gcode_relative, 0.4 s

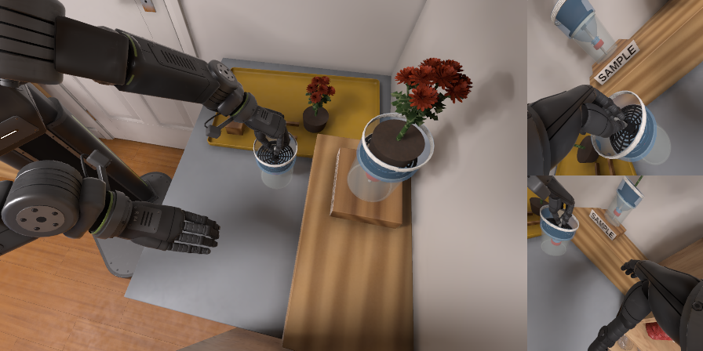R 504 238 226, -3 1 -100, 66 75 -1, 81, tips 13 -28 92, 18 106 93, 3 107 94, -10 107 91, -25 103 73. L 434 500 143, 11 6 -99, -76 -63 -12, 0, tips 13 -33 104, 20 -44 105, 5 -46 105, -8 -35 50, -18 -34 45. Base. Camera 712 303 680, -39 22 -89, 60 80 -6

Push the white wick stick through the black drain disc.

T2 G91 G1 X0.1 Y-0.9 Z-2.9
